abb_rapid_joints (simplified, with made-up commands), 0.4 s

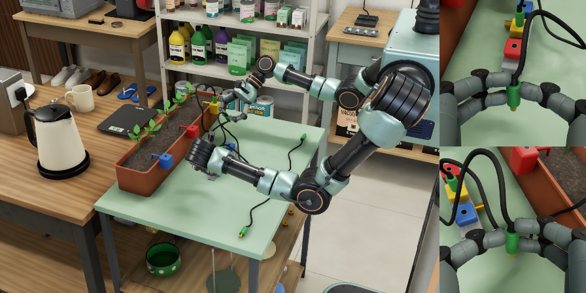R joints 28 10 74 51 -76 14, 659 -162 925, 42 64 -65, 90 -39 20, 7, tips 0 -14 129, 12 9 130, -12 11 131. L joints 24 3 78 48 -87 10, 596 93 908, 21 -71 -67, -98 -18 -12, 7, tips 0 14 129, 12 -9 131, -12 -11 131. Torso joints 761. Base. Camera 32 1254 1827, 35 -76 -55, -91 -41 -2
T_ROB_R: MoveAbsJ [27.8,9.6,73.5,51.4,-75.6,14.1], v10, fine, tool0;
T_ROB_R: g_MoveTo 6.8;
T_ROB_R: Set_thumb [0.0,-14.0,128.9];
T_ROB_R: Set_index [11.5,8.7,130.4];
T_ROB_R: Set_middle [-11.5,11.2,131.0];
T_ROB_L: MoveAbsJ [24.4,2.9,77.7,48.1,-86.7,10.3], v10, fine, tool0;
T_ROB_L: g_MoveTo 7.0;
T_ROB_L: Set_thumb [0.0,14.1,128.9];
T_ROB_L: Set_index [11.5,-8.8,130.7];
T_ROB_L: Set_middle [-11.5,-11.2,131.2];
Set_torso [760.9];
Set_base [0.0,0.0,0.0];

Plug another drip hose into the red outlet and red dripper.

T_ROB_R: MoveAbsJ [32.7,3.1,60.1,67.1,-60.0,8.8], v300, fine, tool0;
T_ROB_R: g_MoveTo 0.0;
T_ROB_R: Set_thumb [0.0,6.0,114.9];
T_ROB_R: Set_index [11.5,-8.3,119.4];
T_ROB_R: Set_middle [-11.5,-7.8,119.0];
T_ROB_L: MoveAbsJ [25.2,0.8,64.8,69.0,-76.2,0.5], v300, fine, tool0;
T_ROB_L: g_MoveTo 0.0;
T_ROB_L: Set_thumb [0.0,-2.9,118.9];
T_ROB_L: Set_index [11.5,5.2,122.7];
T_ROB_L: Set_middle [-11.5,5.6,121.8];
Set_base [0.0,-0.1,0.0];
